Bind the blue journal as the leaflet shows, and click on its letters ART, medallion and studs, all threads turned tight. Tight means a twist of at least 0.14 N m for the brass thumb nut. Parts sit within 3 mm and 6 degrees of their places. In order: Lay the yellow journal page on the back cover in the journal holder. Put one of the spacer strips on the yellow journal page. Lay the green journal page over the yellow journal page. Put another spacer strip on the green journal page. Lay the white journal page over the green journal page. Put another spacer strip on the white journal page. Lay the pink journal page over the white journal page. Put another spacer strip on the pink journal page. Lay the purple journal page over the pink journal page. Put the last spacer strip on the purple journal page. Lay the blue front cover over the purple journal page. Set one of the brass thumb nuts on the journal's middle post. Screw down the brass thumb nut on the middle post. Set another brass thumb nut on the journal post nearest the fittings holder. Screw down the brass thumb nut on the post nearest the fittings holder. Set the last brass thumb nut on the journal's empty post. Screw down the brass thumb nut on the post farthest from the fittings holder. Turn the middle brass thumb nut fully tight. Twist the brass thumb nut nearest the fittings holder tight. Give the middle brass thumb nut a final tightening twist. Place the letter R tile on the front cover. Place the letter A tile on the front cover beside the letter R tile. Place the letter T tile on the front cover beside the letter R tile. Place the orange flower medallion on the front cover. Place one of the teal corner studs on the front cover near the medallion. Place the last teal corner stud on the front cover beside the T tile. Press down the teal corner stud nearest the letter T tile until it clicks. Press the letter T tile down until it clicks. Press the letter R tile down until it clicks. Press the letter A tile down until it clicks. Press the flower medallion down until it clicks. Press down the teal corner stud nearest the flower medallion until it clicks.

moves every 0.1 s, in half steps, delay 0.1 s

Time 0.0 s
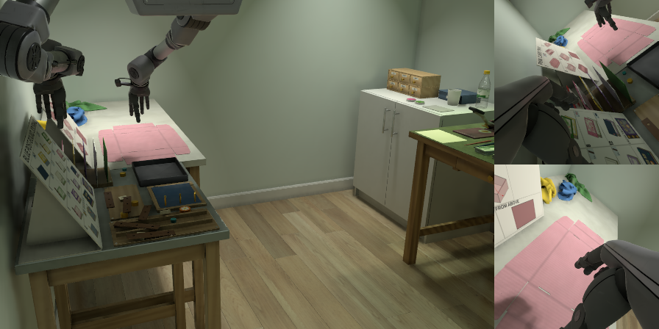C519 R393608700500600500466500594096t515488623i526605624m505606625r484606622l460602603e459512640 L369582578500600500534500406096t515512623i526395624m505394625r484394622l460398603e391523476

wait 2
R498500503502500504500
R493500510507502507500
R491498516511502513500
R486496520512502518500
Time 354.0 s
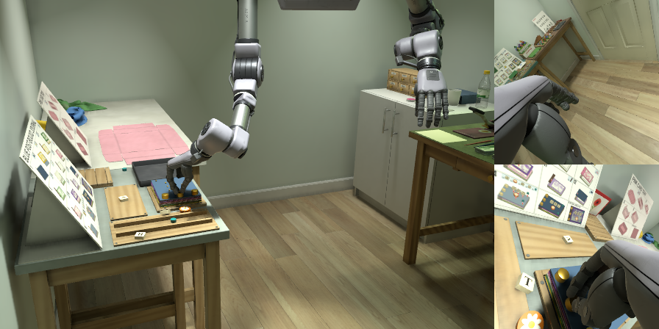C519 R450636580491600504414490550000t507540621i521551623m505559624r488543556l472540551e501558635 L625582586500600500517500599096t515512623i526395624m505394625r484394622l460398603e658523686

R510518510501526496500
R512518511501518496500
hold
hold
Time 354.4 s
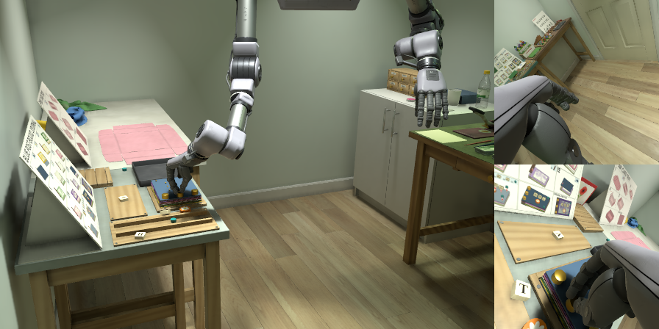C519 R449636579492600505422491561000t505541620i520545621m505560624r488543556l472540551e499557631 L625582586500600500517500599096t515512623i526395624m505394625r484394622l460398603e658523686

Ri499489493
Rt515538474i500501500m500473486
R509512511t512528484i501508504m500480490r500499502l500499501
R511506508500500497500t504493504i502521509m500496498r500499505l500499504
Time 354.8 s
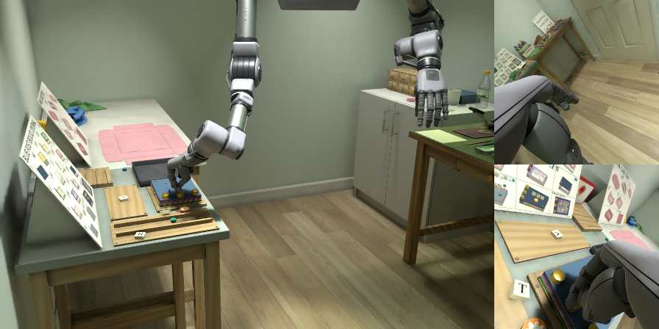C519 R450636581493600506422491562000t510555615i520535614m505560624r488543556l472540551e500557632 L625582586500600500517500599096t515512623i526395624m505394625r484394622l460398603e658523686

R504496501t500474509i502524509m500505500r500497507l501497506
R503492500t500472509i502526509m500506500r500499506l501498506
R502490501t501475508i502524508r500499505l500499505
R502490501t504481506r500499504
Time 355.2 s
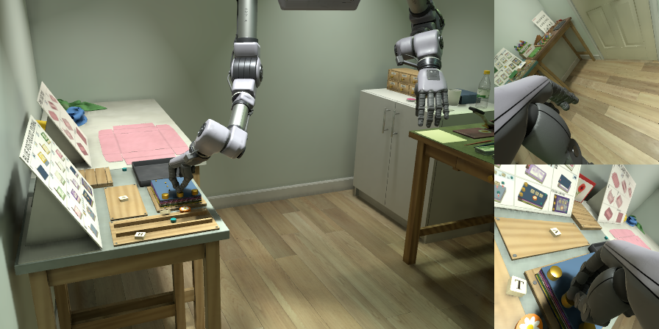C519 R451635581493600505422491562008t511539621i521558623m505565625r489541563l473537558e500557633 L626581586500600500517500599096t515512623i526395624m505394625r484394622l460398603e658523686

R501488498t504493502r500499502
R498488499i500501500
R499494502t501500500
hold
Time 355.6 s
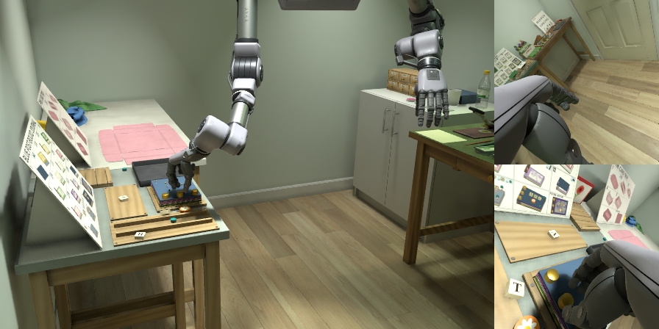C519 R451633581493600505422492562025t515527624i522567625m505567625r489540566l473537560e500557634 L626581586500600500517500599096t515512623i526395624m505394625r484394622l460398603e658523686

hold
hold
R494494498498484496500
R490488497497468490500
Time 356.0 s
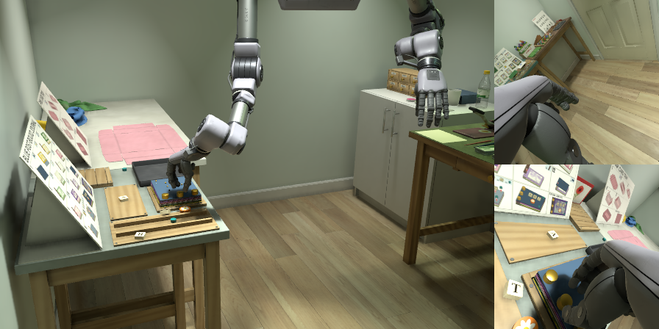C519 R450632581494600504419493558025t515527624i522567625m505567625r489540566l473537560e500558636 L626581586500600500517500599096t515512623i526395624m505394625r484394622l460398603e658523686

R486486500495454489500
R481486496494442488500
R481490496494438491500
R482494494495436494500
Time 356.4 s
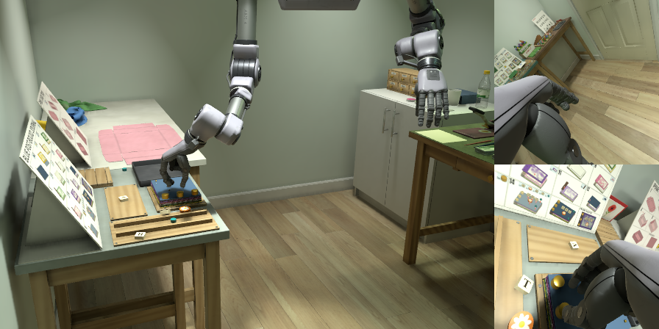C519 R447629580502600500402502521025t515527624i522567625m505567625r489540566l473537560e498559649 L626582586500600500517500599096t515512623i526395624m505394625r484394622l460398603e658523686

R483496496496436499500
R482498497496436502500
R485502497497436505500
R483506496496436509500
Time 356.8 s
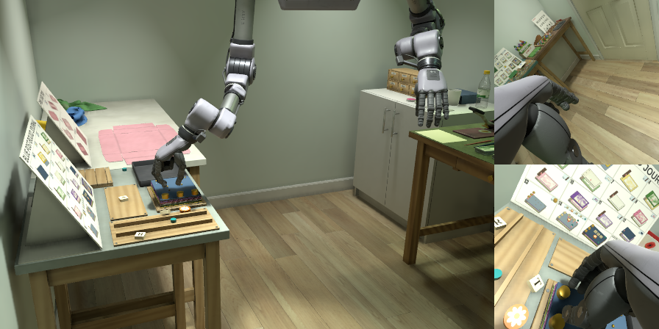C519 R443629579501600499404501473025t515527624i522567625m505567625r489540566l473537560e494559661 L626581586500600500517500599096t515512623i526395624m505394625r484394622l460398603e658523686

R485510497494438513500
R487514498494442513500
R491516499496462509500
R496514499498482503500
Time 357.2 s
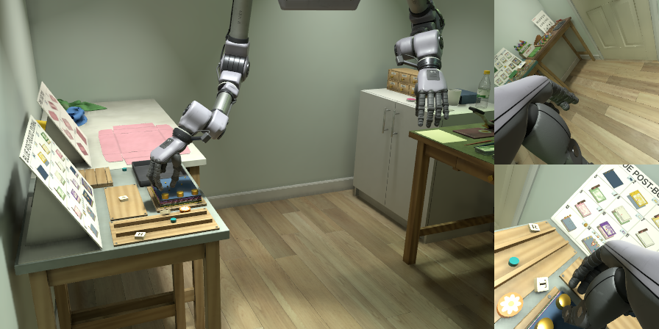C519 R440631578494600495422492438025t515527624i522567625m505567625r489540566l473537560e489557668 L626582586500600500517500599096t515512623i526395624m505394625r484394622l460398603e658523686

R500508500499494502500
hold
hold
hold
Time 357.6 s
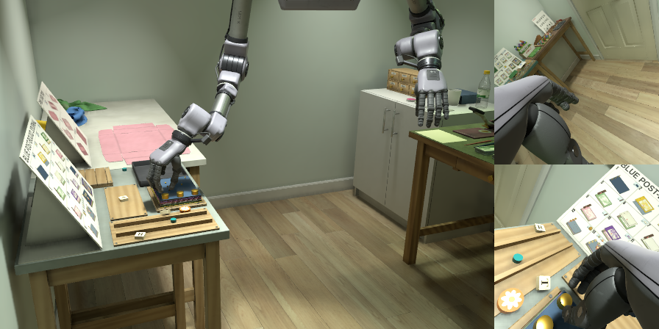C519 R440632578493600494424491436025t515527624i522567625m505567625r489540566l473537560e489557668 L626582586500600500517500599096t515512623i526395624m505394625r484394622l460398603e658523686

R498504499
R498508499
R498510499
R500512500
R501512498
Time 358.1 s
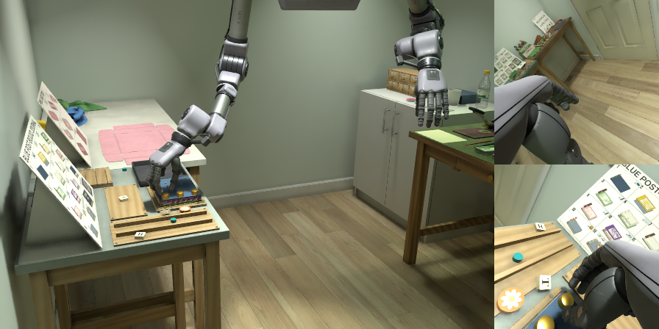C519 R440634578493600494424491436025t515527624i522567625m505567625r489540566l473537560e489557667 L626582586500600500517500599096t515512623i526395624m505394625r484394622l460398603e658523686

R501512498
R498508499
R500506500
hold
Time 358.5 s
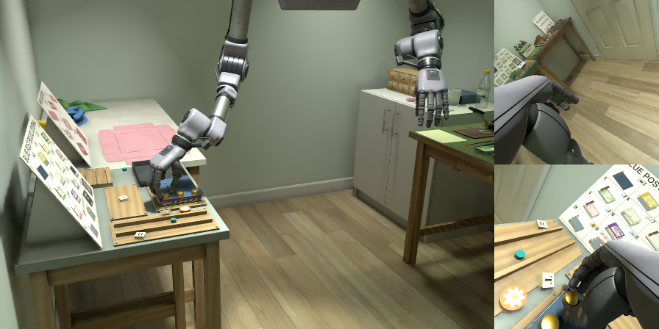C519 R440636577493600494424491436025t515527624i522567625m505567625r489540566l473537560e489557666 L626582586500600500517500599096t515512623i526395624m505394625r484394622l460398603e658523686

hold
hold
R500500497
R501500496t500502500i500498500m500499501
Rt500505500i500495500m500496501
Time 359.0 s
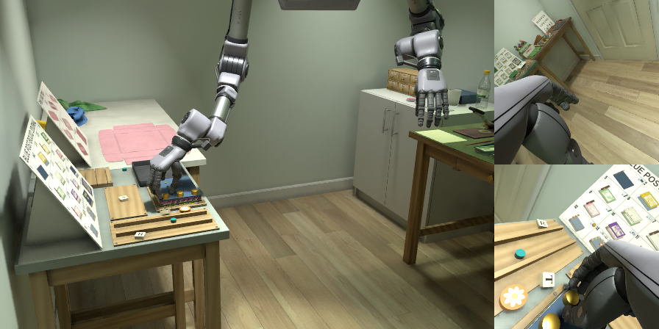C519 R440636577493600494424491436025t515527624i522567625m505567625r489540566l473537560e489557665 L626582586500600500517500599096t515512623i526395624m505394625r484394622l460398603e658523686

Rt500505500m500495500
Rt500505500i499495500m500494500
Rt500499500i499495500m500494500
Rt500499500i499494500m500499500
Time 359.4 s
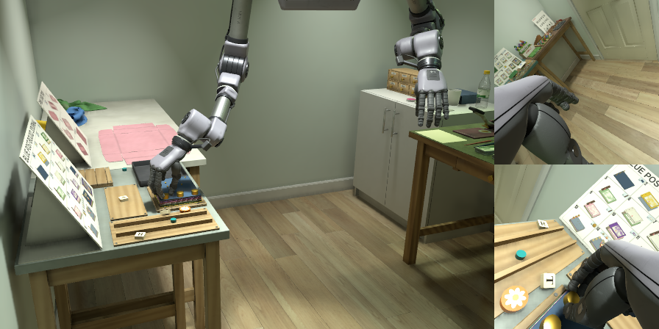C519 R440636577493600494424491436016t515531625i522561626m505562626r489540566l473537560e489558665 L626582586500600500517500599096t515512623i526395624m505394625r484394622l460398603e658523686

Rt502522492i499490496m500490495r500500499l500500498
Rt506543478i499481491m500481489r500500497
Rt507548471i498477488m500478487l500500497
Rt506541478i499483492m500482490r500500497
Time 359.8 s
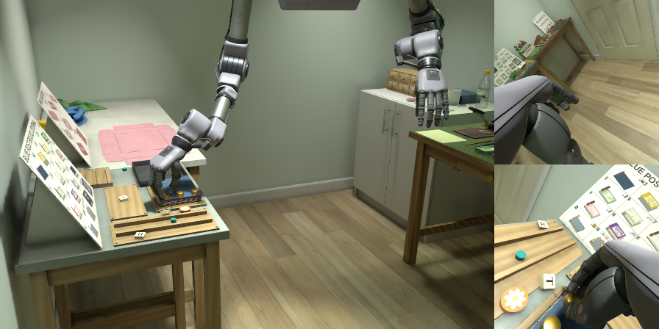C519 R441636577493600494424491436005t515538622i521555624m505559625r489540564l473537558e489557665 L626581586500600500517500599096t515512623i526395624m505394625r484394622l460398603e658523686

R499506502t506534481r500500497l500500498
Ri499484492m500481489l500500498
Rt506535480r500500497l500500498
Rt506536479i499483492m500480489r500501497l500500498
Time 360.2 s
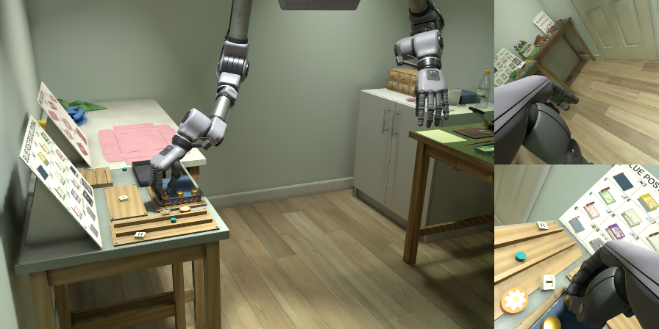C519 R441636577493600494424491436003t515539622i521555624m505559625r489540560l473537555e489557665 L626582586500600500517500599096t515512623i526395624m505394625r484394622l460398603e658523686

R499510502t506536478i499483491m500480488l500501498
R499514502t507537477i499482491m500479488r500501499
R500516503
R500518503501502498500t507539475i499481490m500479487r500501499l500501499
R500518503501512498500
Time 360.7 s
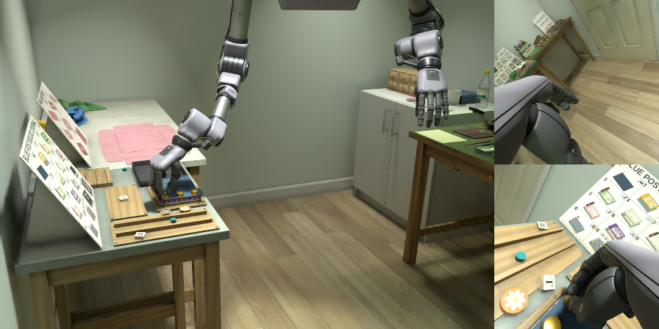C519 R441636577493600494423491436003t515539622i521555624m505559625r488542558l473539553e489557665 L625582586500600500517500599096t515512623i526395624m505394625r484394622l460398603e658523686

R500518503500520500500t507540474i498480490m500478487r500501499l500501499
R499518504502524501500t508541473
R499518504503526500500t509541472i498480489m500477486
R499518504501526498500
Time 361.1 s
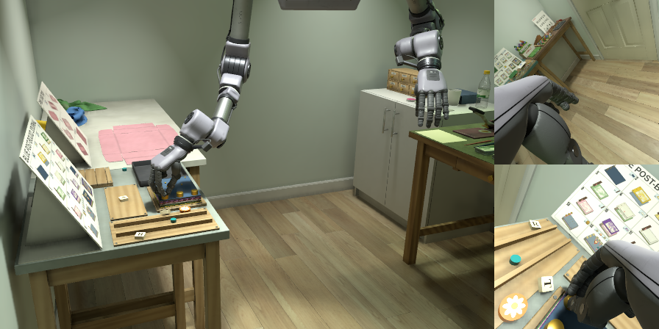C519 R441636576492600495415490448002t512539622i521554624m505560625r488542557l472540552e491558662 L626582586500600500517500599096t515512623i526395624m505394625r484394622l460398603e657523686

R500518507501526498500t510542470i498480488m500476485r500500499l500501499
R500518507501526498500
R499518509501528498500t512543469i498479488m500474485
R499518509501528498500
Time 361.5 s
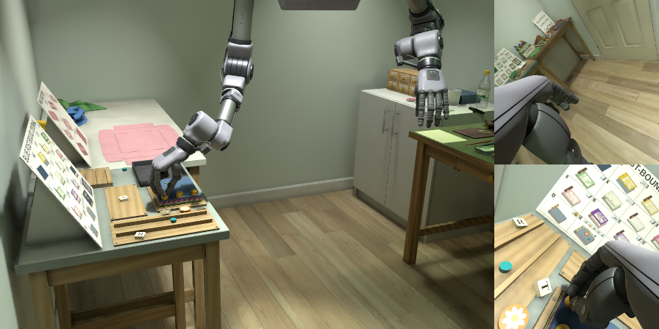C519 R441636576491600496407490465002t509540621i521553623m505561624r488542556l472540551e494559657 L626582586500600500517500599096t515512623i526395624m505394625r484394622l460398603e657523686

R497518510501526498500
R499518512503526500500
R501518513503528500500
R500518514501528498500
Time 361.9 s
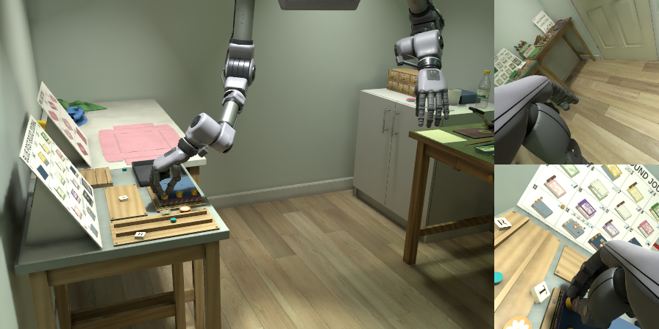C519 R440636575490599498402490483000t506541621i521549622m505561624r488542556l472540551e495559651 L626581586500600500517500599096t515512623i526395624m505394625r484394622l460398603e658523686

R500518514501528498500t516541471i499486491r500501500
R500518514502528497500t516541471i500498499
R501518516502526497500
R501518516501516498500
